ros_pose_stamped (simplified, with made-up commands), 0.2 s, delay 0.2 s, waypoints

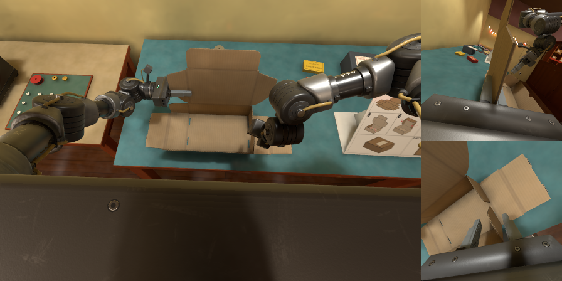R 417 -153 111, 39 8 -92, -30 -93 -20, 46. L 567 100 136, -1 -100 0, -99 1 14, 2. Base. Camera 109 2 746, 40 1 -92, 3 -100 0
right_pose: {position: {x: 0.4168, y: -0.1526, z: 0.1106}, orientation: {x: -0.965, y: 0.170, z: -0.187, w: 0.073}}
right_gripper: {position: 0.0463}
left_pose: {position: {x: 0.5669, y: 0.0997, z: 0.1365}, orientation: {x: 0.530, y: -0.466, z: 0.460, w: 0.538}}
left_gripper: {position: 0.0025}
base: {forward: 0.0000, left: 0.0000, turn_left: 0.000}

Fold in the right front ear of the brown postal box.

right_pose: {position: {x: 0.4269, y: -0.1454, z: 0.0970}, orientation: {x: -0.969, y: 0.063, z: -0.237, w: 0.023}}
right_gripper: {position: 0.0413}
left_pose: {position: {x: 0.5667, y: 0.0999, z: 0.1367}, orientation: {x: 0.530, y: -0.468, z: 0.463, w: 0.535}}
left_gripper: {position: 0.0000}
base: {forward: 0.0000, left: 0.0000, turn_left: -0.001}
